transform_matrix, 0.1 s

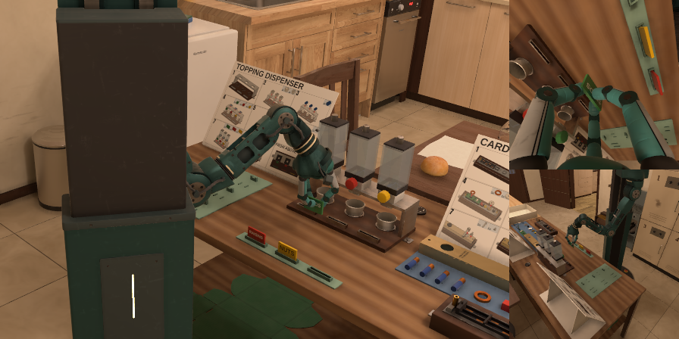R 136 -475 118, 9 -15 -98, 45 89 -9, 15, tips 0 -21 152, 5 3 149, -19 11 153. Base. Camera -1192 82 883, 86 -26 -43, -26 -96 6
matrix: -0.887 0.453 0.093 0.136 0.438 0.887 -0.146 -0.475 -0.149 -0.089 -0.985 0.118; gripper: 0.015; thumb: 0.000 -0.021 0.152; index: 0.005 0.003 0.149; middle: -0.019 0.011 0.153
base: 0.000 0.000 0.000

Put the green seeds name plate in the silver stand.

matrix: -0.887 0.452 0.097 0.198 0.437 0.888 -0.145 -0.491 -0.152 -0.087 -0.985 0.118; gripper: 0.001; thumb: 0.000 -0.016 0.150; index: -0.008 -0.005 0.139; middle: -0.013 0.007 0.150
